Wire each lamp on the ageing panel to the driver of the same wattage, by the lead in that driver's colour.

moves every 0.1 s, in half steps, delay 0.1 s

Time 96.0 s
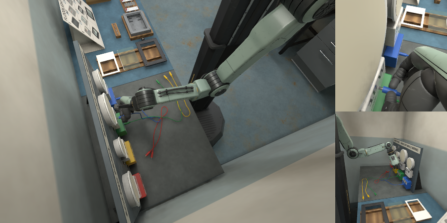C568 R455697324468584457469534589000t522542628i525566631m508554576r486552567e565659353

Rt503513494i503487492
R496498498t503515493i503486491
Rt503516492i504484490
hold
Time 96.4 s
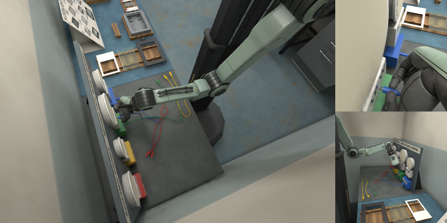C568 R455697323468584457469534589000t522542628i525566631m508554576r486552567e564659353

R493498498
R492498496
R489498496
R489498496
R489498496
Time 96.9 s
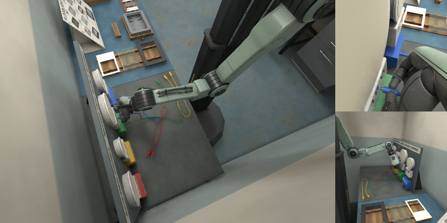C568 R454697323468584457469534589000t522542628i525566631m508554576r486552567e564659353

hold
hold
hold
hold
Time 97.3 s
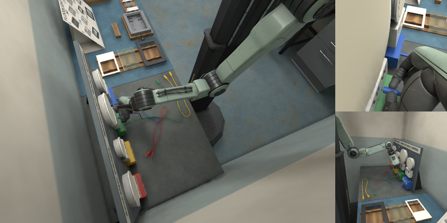C568 R454697323468584457469534589000t521542628i525566631m508554576r486552567e563659353

R491498495
R487498493
R484498493
R484498493
hold
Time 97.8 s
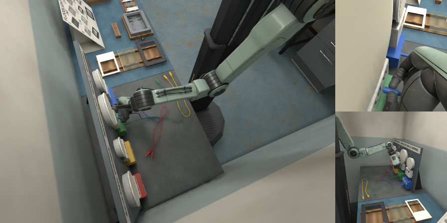C568 R453697323468584457469534589000t521542628i525566631m508554576r486552567e562658352

R489498496
hold
hold
R499498498
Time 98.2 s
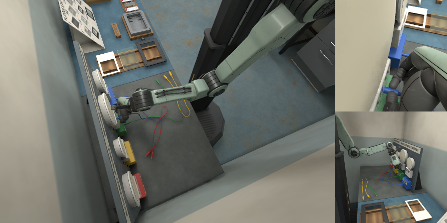C568 R453697323468584457469534589000t521542628i525566631m508554576r486552567e562658352

R505500503
R505500503
Rt504514493i503485490
Rt504513494i503487492
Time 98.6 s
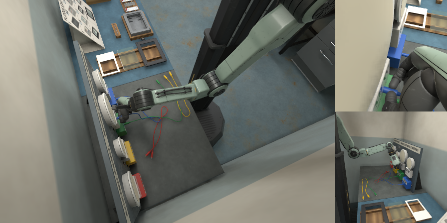C568 R453697323468584456469534589000t522542628i525566631m508554576r486552567e563658353

Ri503486491
Rt502511495i502489493
Rt501504498i501496498
Rt500499500i500501500
hold
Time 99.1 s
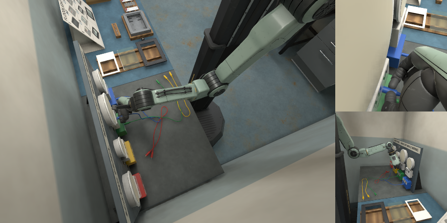C568 R453697323468584457469534589000t523542629i525566631m508554576r486552567e563658353

R501500502500502503500t500499500i500501500
Rt500499500i500501500
R502500499500500503500t500497500i500503500
R502500499498502504500t500493500i499509499m500499504r500498503
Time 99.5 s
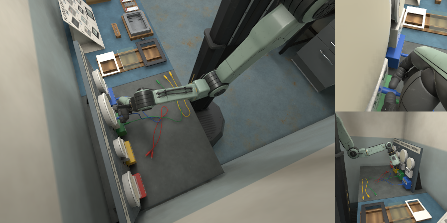C568 R454697323466584457469534589002t523540629i525568631m508554576r486552567e564659353

R503498500497502505500t500491501i499510499m500499507r500499506
R514486504t500495500m500500507r500499506
R531474506501498502500t500500499i499503500m500500507r500499507
R546470499504484502500t500502499m500500507r500498505
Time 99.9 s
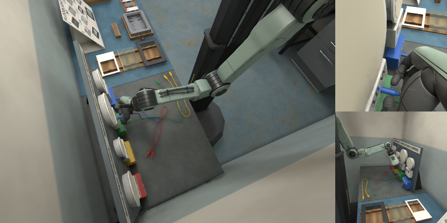C568 R456695324464582456469534589014t522532629i524578630m508553583r487551574e568660354

R555472489507468502500r500498505
R561486471510454502500
R564500455513442503500m500500501
R560516446512436506500
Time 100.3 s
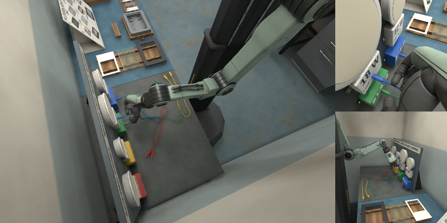C568 R469691319475585453445528579012t522534628i523578630m508553589r487548579e579664358

R553530441512436508500
R544540441510438510500
R542548440508438509500
R536556443504436512500
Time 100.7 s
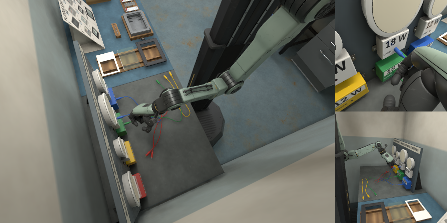C568 R481698306493588454412517545012t522534628i523578630m508552589r487548579e589666362

R530560445504436515500
R526564453503440513500
R521564457500444513500
R516566466499448511500
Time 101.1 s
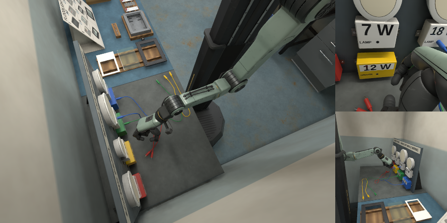C568 R488712295506590457400507500012t522534628i523578630m508552589r487548580e591666363

R511566476499454511500
R505560483496470508500
R501550492497490503500
R502530499
